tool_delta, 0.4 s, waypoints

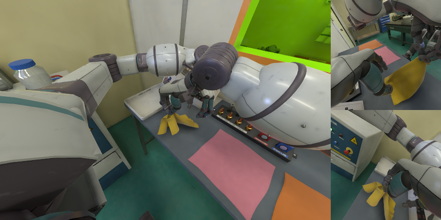R 22 332 326, 0 100 1, -67 0 74, 0, tips 22 55 150, 30 67 153, 6 66 154. L 146 388 389, -27 94 -21, -47 6 88, 56, tips 21 -19 153, 30 -96 154, 6 -96 154. Base. Head 48 45. Camera 486, 0 71 71, 100 0 0

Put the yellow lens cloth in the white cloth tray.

R500500500t502513495i499491497m500494497 L504486538500516514501t500500500i500500500m500500500 B500500500
